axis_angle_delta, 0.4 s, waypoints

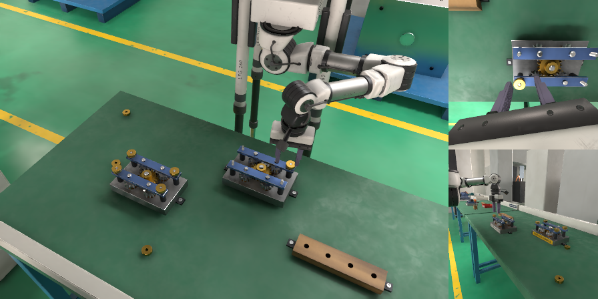R 571 113 119, 0 0 -100, 7 -100 0, 44. Base. Camera 1276 162 887, -65 -22 -73, -31 95 -1

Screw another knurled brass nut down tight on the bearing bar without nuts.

position: 11.3 -10.0 -0.9; rotation: 0.01 0.00 1.00 27.7
